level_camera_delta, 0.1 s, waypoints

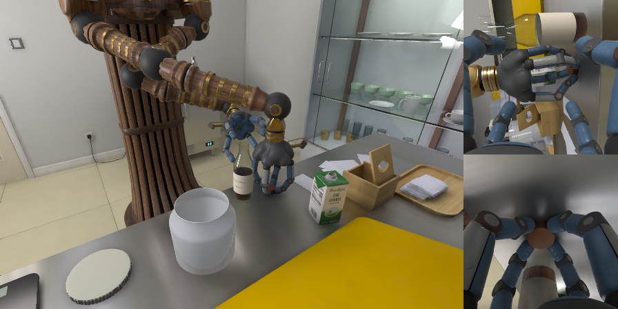R 130 491 704, 0 100 0, -45 0 -89, 33, tips 0 -25 178, 26 0 178, 0 27 178, -27 -1 178. L 53 384 808, 22 24 -95, -73 69 1, 128, tips 0 74 179, 74 0 179, 0 -74 179, -74 0 179. Camera 508, 0 46 89, 100 1 0

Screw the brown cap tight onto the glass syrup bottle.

R499481501500500500486t500517491i477500487m500475486r524501487 L500500500501500500501t500500500i499500500m500500499r500500499
